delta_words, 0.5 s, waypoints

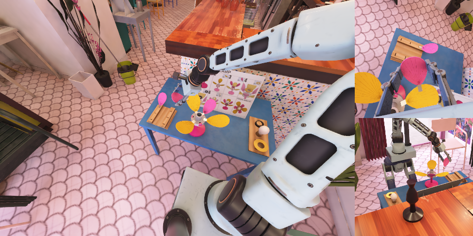R -1 486 472, -41 87 28, -15 -36 92, 64. Base. Camera 732, 0 83 56, 100 0 0

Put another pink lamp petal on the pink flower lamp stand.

R right 42 down 13 near 32 tipnear 19 cw 24 tipleft 14 close 6 B500500500
